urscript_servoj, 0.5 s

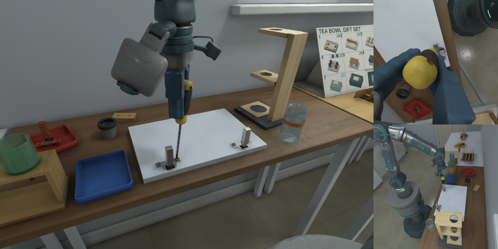R joints -4 7 120 0 54 -44, 444 26 159, 0 0 -100, -73 68 0, 30. Torso joints 55. Base. Camera 88 210 378, 73 -43 -53, -50 -86 1
servoj([-0.0614, 0.1201, 2.0865, 0.0022, 0.9349, -0.7632])
rq_move(171)
set_torso([0.055])
set_base([0.000, 0.000, 0.0000])

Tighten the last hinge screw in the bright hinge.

servoj([-0.0647, 0.1241, 2.0829, -0.0039, 0.9315, -1.8672])
rq_move(197)
